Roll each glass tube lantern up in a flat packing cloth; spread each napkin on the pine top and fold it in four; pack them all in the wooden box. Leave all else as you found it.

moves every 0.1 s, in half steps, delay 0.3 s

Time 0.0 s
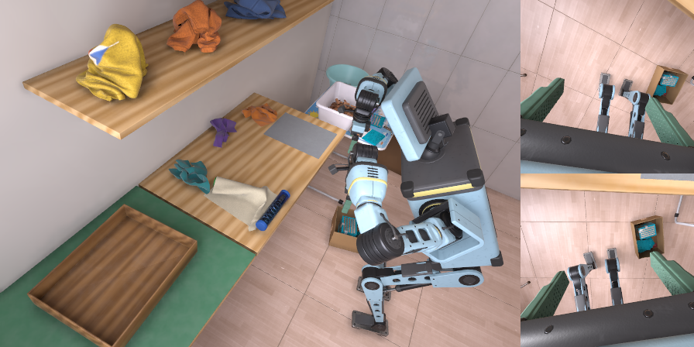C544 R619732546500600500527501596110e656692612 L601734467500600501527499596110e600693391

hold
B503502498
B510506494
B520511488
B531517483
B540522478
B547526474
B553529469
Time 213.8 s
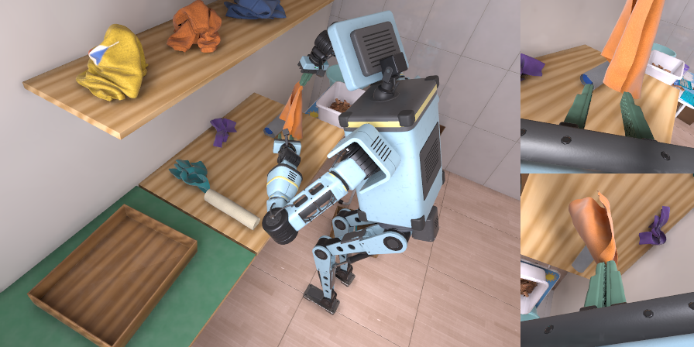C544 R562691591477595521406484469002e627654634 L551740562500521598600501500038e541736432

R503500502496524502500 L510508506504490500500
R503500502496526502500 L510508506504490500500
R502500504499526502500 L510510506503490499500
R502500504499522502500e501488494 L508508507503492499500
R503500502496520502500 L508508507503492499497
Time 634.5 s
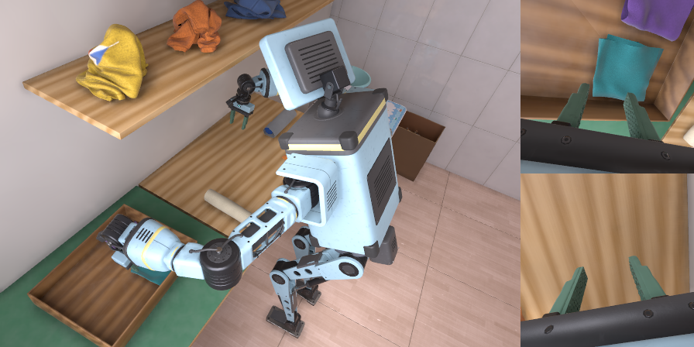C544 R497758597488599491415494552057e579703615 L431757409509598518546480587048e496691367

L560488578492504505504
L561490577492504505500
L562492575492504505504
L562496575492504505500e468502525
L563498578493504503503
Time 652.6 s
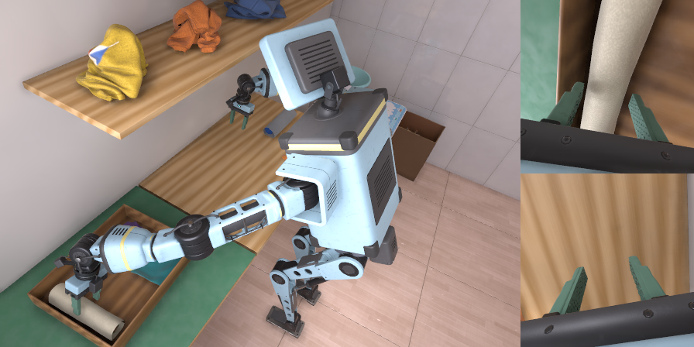C544 R497758597488599491415494552057e579703615 L393772377486595472542531585062e475703394

L504470509e508478486
L505476508500500500500
L502484504
L501494503
hold
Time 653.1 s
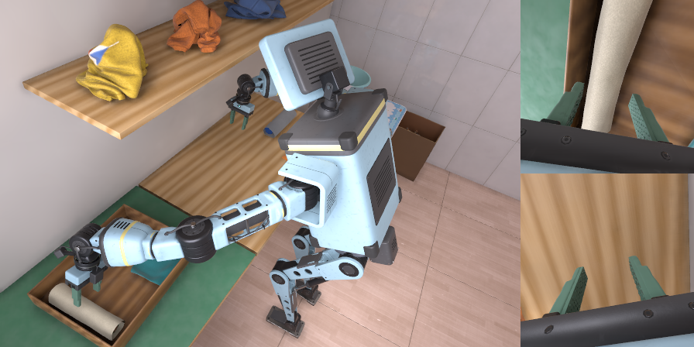C544 R497758597488599491415494552057e579703615 L394764379486595472542531585062e477698389

hold
hold
L505494508503500499500
L511488516505500499497
L519478530508500498500
L527472544510500495500
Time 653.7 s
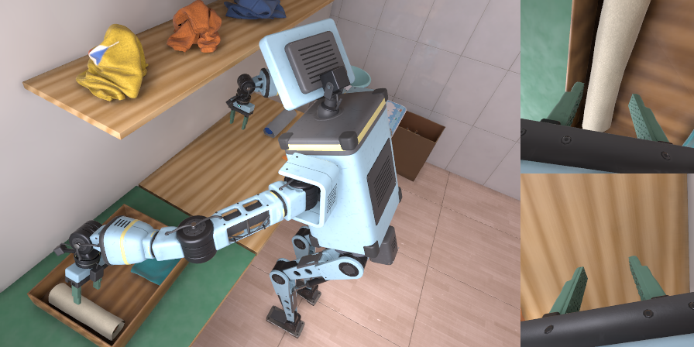C544 R497758597488599491415494552057e579703615 L395763380486595472542531585062e478697388

L538470558511500493500
L545470569513502494497
L553474579513502494500
L557482583510502495500
L560492587508504495500
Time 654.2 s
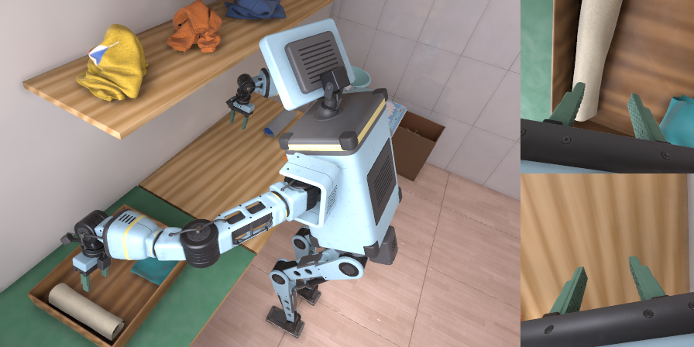C544 R497758597488599491415494552057e579703615 L401757389490597479544523587059e481694383

L563496589505506496500e509490489
L563500589505506496500
L563500589505504496497
L563502589505504496500
L564502592504506498500
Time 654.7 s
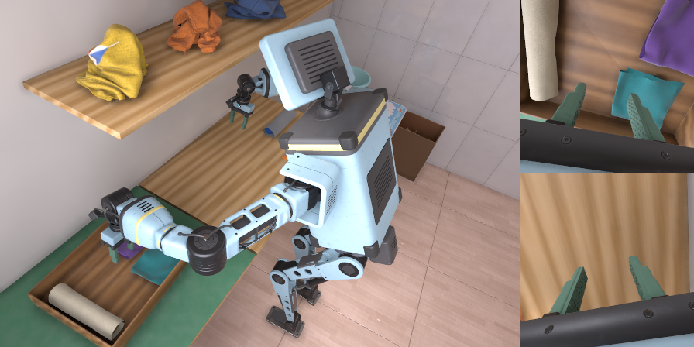C544 R497758597488599491415494552057e579703615 L419752414493599488548514587056e486692377

L562500591504506498500
L563500589505504496500
L563500589505504496500e478502529
L563500589504506498497e475500534
R501500503 L563500589504506498500e473500537
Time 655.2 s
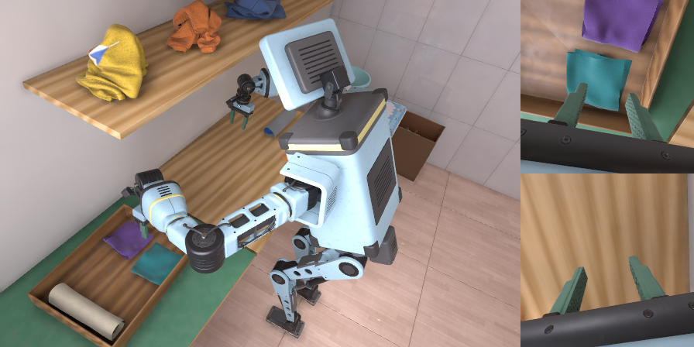C544 R497758597488599491415494552057e579703615 L434752436494599491552511585053e484693379

R501502505 L563502589504506498500
R504500509 L563504589504504498500
R503498514501500498504 L564506588504504498500
R505500519 L563510585504504498500
R506502525503500499508 L562512586504506498500
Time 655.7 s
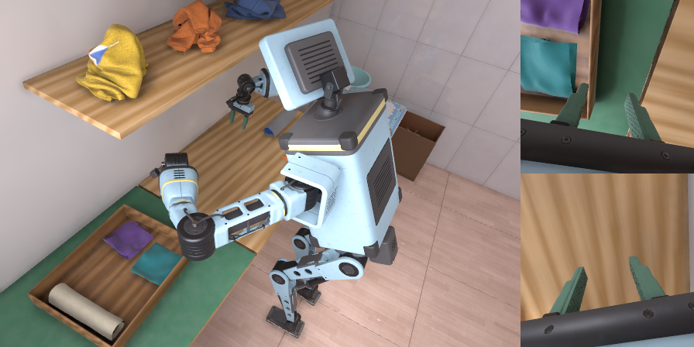C544 R497759597488599491415495552057e579703615 L452752460496600494556507582050e477693389

R509502531504500500500 L564514588e473514580
R511502532505500499504 L566514589503504499497e477514582
R509502531504500498500 L565514586503506499497e481514586
R509502531504500498503 L564516583502506497500e486516590
R509500531 L562514586504504498500e492518591
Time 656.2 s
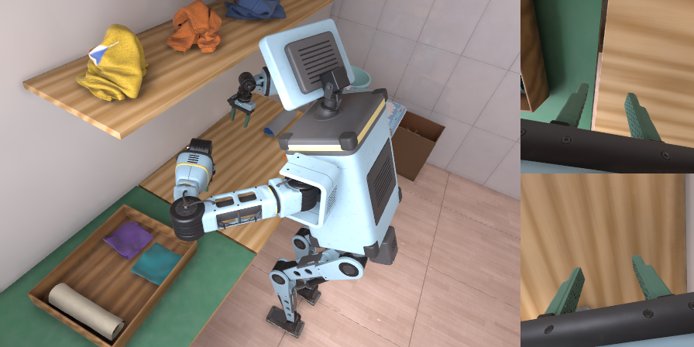C544 R499758603489599493414494551065e581702616 L469755483498600497560504580050e469698407

R509500531503500499504 L564514588503504499500e498518597
R509502531504500498500 L565514586503504499500e504518598
R508502533504500498504 L566514584503504499500e511518595
R508500533505500499500 L565514586504504498500e518516595
R509500531505500499504 L565514586504506498500
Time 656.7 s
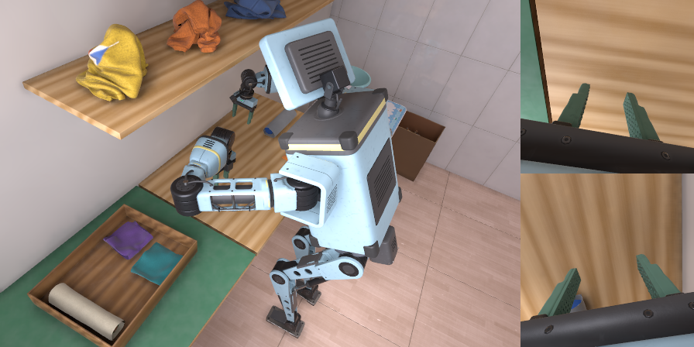C544 R501759611491600496414494551076e583701617 L487759506499600499563502578047e466702433

R509502531 L563516585503506499500
R509502531503502499503 L563516585503504499500
R509502531504502498500 L563514582503504499500
R509500528504500498500 L559512577503504499497e541506579
R506500525 L551510566503504499500e539502568
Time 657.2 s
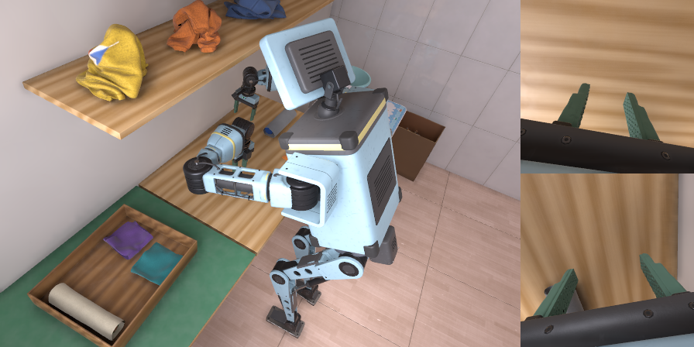C544 R504759620493600500414494551084e585701617 L505763529500600501566499575047e472707459

R507500520503500499503 L540508554503504499500
R505500515 L528506538
R502500508 L518504525
L509502512
hold
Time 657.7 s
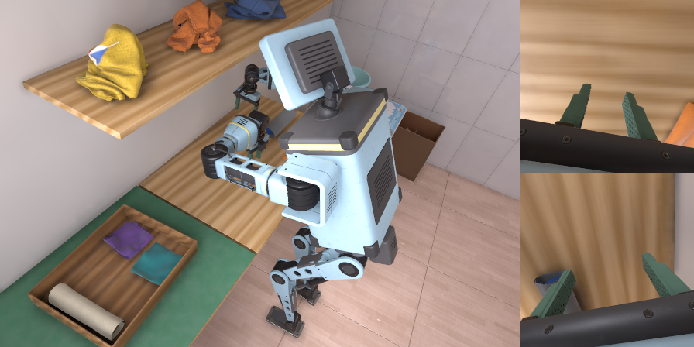C544 R506759627494600503414493551090e586700618 L520766548501600502569498572044e483709479

hold
hold
hold
B500499500
B497496500
B492491500
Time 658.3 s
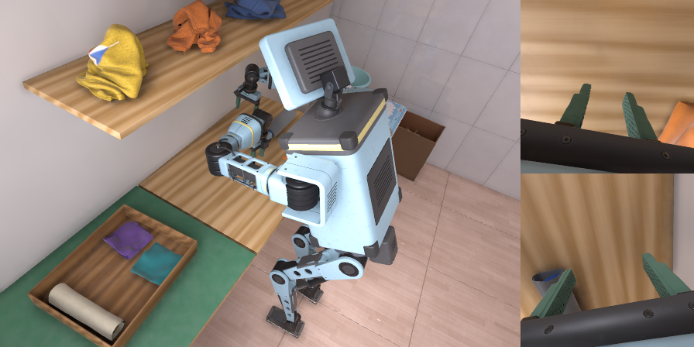C544 R506759628494600503414493551090e586700618 L523767552501600503569497572044e485710482

R503500502 B487484500
R506498501502500501500 B482478501
R503500502 B477473501
B474469501
B472467500
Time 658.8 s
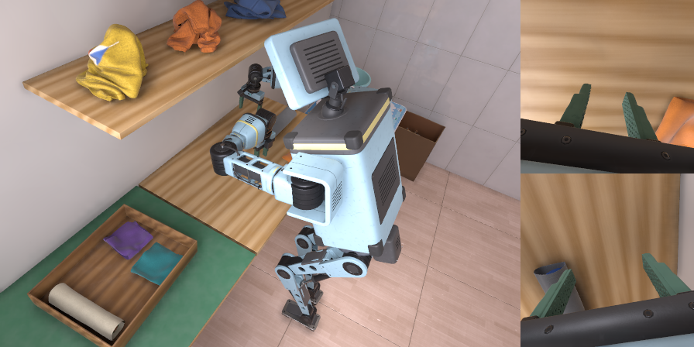C544 R512759630494600503414493551090e591700620 L528767554502600503569497572044e490710484

R502500501 B472466501
B472466501
B473467501
B475470500
B478474500
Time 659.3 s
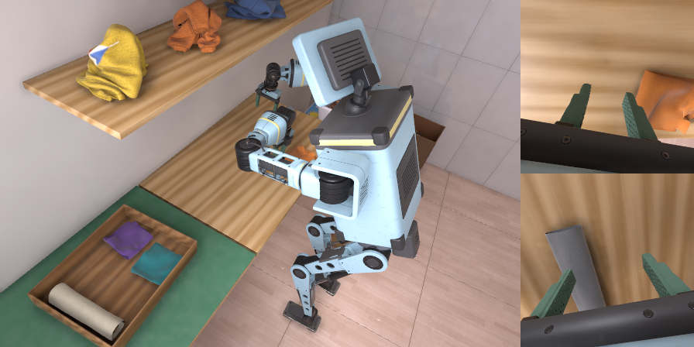C544 R533759638494600504414493551090e611700627 L549767561501600503569497572044e510710491

B482479501
B488485501
B493492500
hold
hold
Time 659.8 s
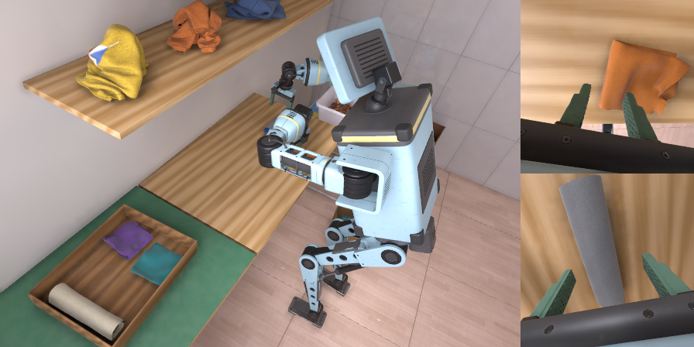C544 R551759644494600504414492551090e630700634 L567767567501600503569497572044e529710497

hold
hold
hold
hold
hold
